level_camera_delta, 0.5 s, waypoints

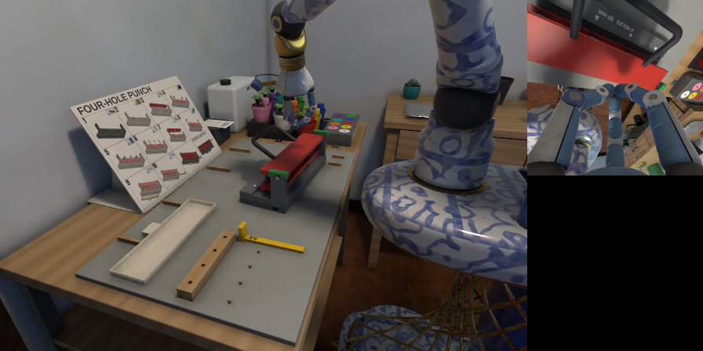R 80 262 817, 11 97 21, 53 -24 81, 1, tips 0 -9 146, 7 4 146, -8 5 146. Base. Camera 453, -1 45 89, 100 3 0

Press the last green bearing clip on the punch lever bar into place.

R439516409505426469502t500499500i501501501m500500501 B500500500
